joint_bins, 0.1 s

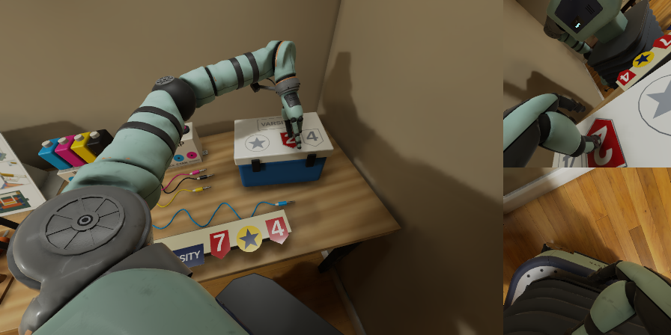R joints -13 6 3 35 87 -40 52, 58 -210 403, 35 82 -45, -28 -37 -89, 81, tips 13 -10 103, 18 89 104, 3 90 105. L joints 81 58 -63 69 -89 118 46, 512 216 987, -6 -9 -99, 57 82 -11, 19, tips 13 -35 104, 18 -94 102, 6 -38 54. Torso joints 228. Base. Head 36 44. Camera 132 48 1347, 48 42 -77, 58 -81 -8

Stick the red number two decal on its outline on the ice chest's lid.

128 128 128 128 128 128 128 255 128 128 128 128 128 128 128 128 128 129 126 125 120 127 131 121 61 128 128 128 128 128 128 128 128 128 128 128 128 128 128 128
